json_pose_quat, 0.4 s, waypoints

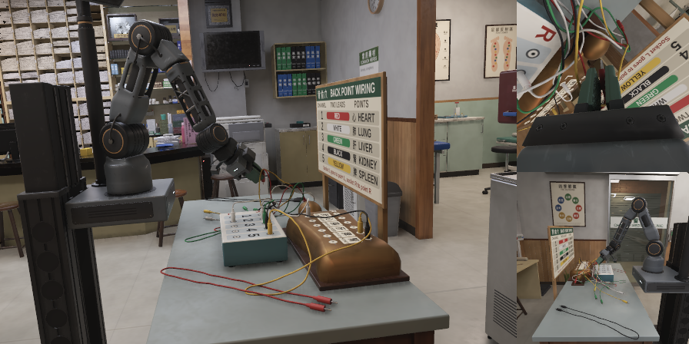R 460 -88 179, 69 25 -67, 21 82 53, 10. Base. Camera 323 -1284 390, 11 98 -16, 99 -12 -6
{"arm": {"position": [0.460, -0.088, 0.179], "rotation": [0.340, 0.203, 0.892, 0.218], "gripper": 0.010}, "base": [0.000, 0.000, 0.000]}

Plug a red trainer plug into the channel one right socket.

{"arm": {"position": [0.445, -0.136, 0.152], "rotation": [0.361, 0.022, 0.930, 0.060], "gripper": 0.000}, "base": [0.000, 0.000, -0.001]}
